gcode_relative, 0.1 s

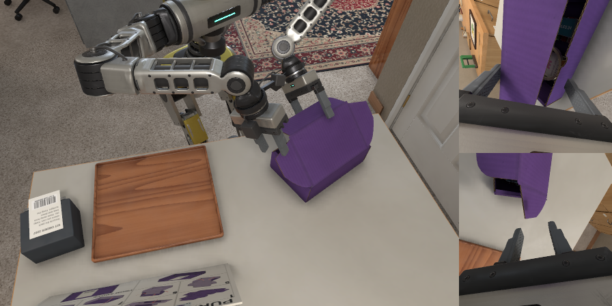R 532 -168 206, 36 24 -90, 85 31 42, 45. L 477 44 125, 77 -1 -64, -64 1 -77, 110. Base. Camera 858 -523 822, -49 35 -80, 59 80 -2

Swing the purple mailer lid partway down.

T1 G91 G1 X10.1 Y2.9 Z1.5 A2.3 B1.2 C-4.1 S44.7
T2 G91 G1 X11.3 Y-0.3 Z10.3
